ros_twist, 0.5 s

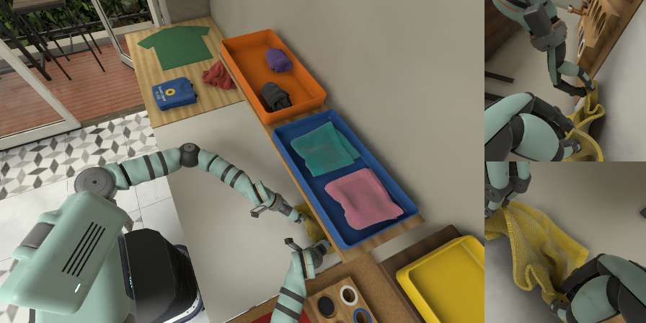R 731 -173 811, 17 9 -98, 99 2 17, 1, tips 14 35 102, 17 49 105, 4 48 104. L 704 -51 854, 54 -7 -84, -40 85 -33, 0, tips 14 -34 104, 20 -48 105, 4 -47 104. Base. Camera 405 -198 1696, 21 46 -86, 92 -39 1

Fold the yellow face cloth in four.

right_twist: {linear: {x: -0.076, y: 0.025, z: 0.082}, angular: {x: -0.04, y: -0.06, z: 0.37}}
right_gripper: {position: 0.000}
right_thumb: {thumb_x: 0.000, thumb_y: 0.002, thumb_z: -0.001}
right_index: {index_x: -0.001, index_y: -0.002, index_z: 0.001}
right_middle: {middle_x: -0.001, middle_y: -0.002, middle_z: 0.000}
left_twist: {linear: {x: -0.161, y: 0.069, z: 0.050}, angular: {x: 0.08, y: 0.12, z: -0.15}}
left_gripper: {position: 0.000}
left_thumb: {thumb_x: 0.000, thumb_y: 0.000, thumb_z: 0.000}
left_index: {index_x: 0.000, index_y: 0.000, index_z: 0.000}
left_middle: {middle_x: 0.000, middle_y: 0.000, middle_z: 0.000}
cmd_vel: {linear: {x: 0.000, y: 0.000}, angular: {z: 0.000}}
